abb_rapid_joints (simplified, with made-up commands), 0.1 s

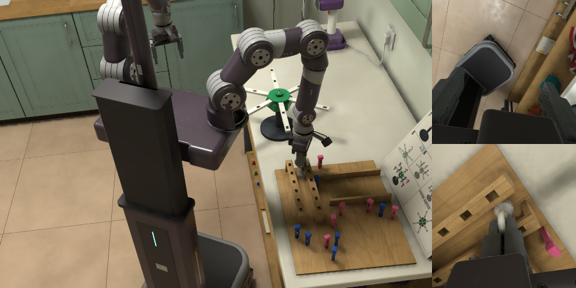R joints 54 36 42 110 1 -8 -146, 209 -392 85, 0 0 -100, 100 2 0, 8. L joints 5 16 26 104 0 34 35, 412 219 274, 0 0 -100, 64 -77 0, 94. Torso joints 833. Base. Camera -1031 -707 1363, 65 34 -68, 40 -91 -7
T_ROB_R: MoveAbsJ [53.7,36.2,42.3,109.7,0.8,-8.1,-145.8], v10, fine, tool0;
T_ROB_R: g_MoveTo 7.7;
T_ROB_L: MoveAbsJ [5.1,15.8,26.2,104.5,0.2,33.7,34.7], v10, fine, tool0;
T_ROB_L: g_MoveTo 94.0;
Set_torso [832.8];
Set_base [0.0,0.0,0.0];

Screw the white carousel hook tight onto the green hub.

T_ROB_R: MoveAbsJ [53.8,36.6,42.4,109.4,0.8,-8.3,-145.8], v20, fine, tool0;
T_ROB_R: g_MoveTo 0.0;
T_ROB_L: MoveAbsJ [5.0,15.8,26.1,104.5,0.2,33.8,34.8], v10, fine, tool0;
